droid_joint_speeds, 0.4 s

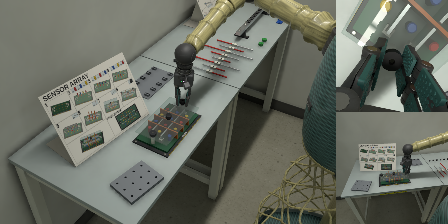R joints 99 51 68 116 89 74 155, 660 -211 81, 1 0 -100, 100 -2 1, 25. Torso joints 701. Camera 549 1049 1058, 11 -76 -64, -99 -15 1

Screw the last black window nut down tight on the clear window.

[0.00, 0.00, 0.00, 0.00, 0.00, 0.00, 0.01, 0.65, 0.000]
